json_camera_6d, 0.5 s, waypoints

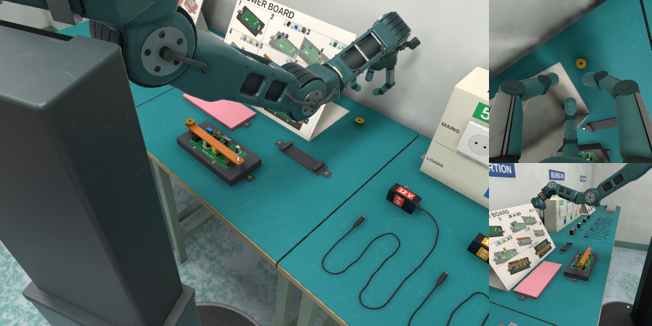R 331 -211 1074, 2 53 85, -28 82 -50, 38, tips 0 -27 153, 24 14 153, -23 13 152. Base. Camera 754, -2 -71 -71
{"arm": {"position": [0.331, -0.211, 1.074], "rotation": [0.960, 0.224, -0.165, -0.277, 0.819, -0.503], "gripper": 0.038, "thumb": [0.000, -0.027, 0.153], "index": [0.024, 0.014, 0.153], "middle": [-0.023, 0.013, 0.152]}, "base": [0.000, 0.000, 0.000]}

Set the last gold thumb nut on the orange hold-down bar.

{"arm": {"position": [0.333, -0.140, 1.144], "rotation": [0.961, 0.222, -0.166, -0.276, 0.820, -0.502], "gripper": 0.038, "thumb": [0.000, -0.027, 0.153], "index": [0.024, 0.014, 0.153], "middle": [-0.023, 0.014, 0.152]}, "base": [0.000, 0.000, 0.000]}
